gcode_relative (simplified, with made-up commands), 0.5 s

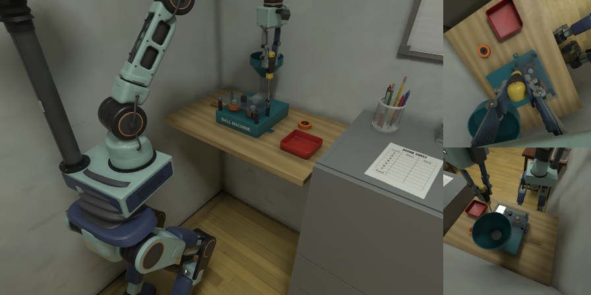R 537 -241 1088, 0 -1 -100, -92 40 0, 32. Base. Camera -452 -622 1425, 70 43 -57, 50 -86 -2

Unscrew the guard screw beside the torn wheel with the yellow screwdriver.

G91 G1 X-3.0 Y-3.5 Z9.6 A0.3 B-0.1 C43.3 S23.1
